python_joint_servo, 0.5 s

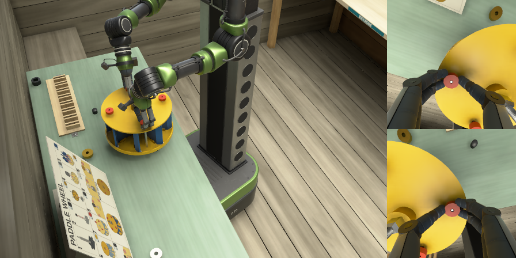R joints -25 -15 112 26 -67 138, 367 -38 186, -2 -1 -100, -45 -89 1, 18, tips 0 -18 144, 12 15 145, -12 18 146. L joints 0 -4 102 40 -98 92, 433 150 186, 1 1 -100, -6 -100 -1, 19, tips 0 20 145, 12 -15 146, -12 -17 146. Torso joints 816. Base. Camera 978 1082 1230, -45 -54 -71, -77 64 -1
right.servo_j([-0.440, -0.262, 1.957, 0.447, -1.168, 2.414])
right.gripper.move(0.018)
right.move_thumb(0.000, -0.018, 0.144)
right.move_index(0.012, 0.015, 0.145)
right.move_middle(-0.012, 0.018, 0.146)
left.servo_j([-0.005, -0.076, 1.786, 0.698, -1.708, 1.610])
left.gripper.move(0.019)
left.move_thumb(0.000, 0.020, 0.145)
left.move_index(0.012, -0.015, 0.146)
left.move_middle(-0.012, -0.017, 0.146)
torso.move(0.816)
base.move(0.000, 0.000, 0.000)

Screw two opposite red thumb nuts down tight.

right.servo_j([-0.533, -0.306, 1.993, 0.144, -0.998, 2.920])
right.gripper.move(0.003)
right.move_thumb(0.000, -0.005, 0.139)
right.move_index(0.012, 0.009, 0.143)
right.move_middle(-0.012, 0.004, 0.142)
left.servo_j([-0.018, -0.009, 1.716, 0.680, -1.957, 1.308])
left.gripper.move(0.003)
left.move_thumb(0.000, 0.005, 0.139)
left.move_index(0.012, -0.007, 0.143)
left.move_middle(-0.012, -0.006, 0.142)
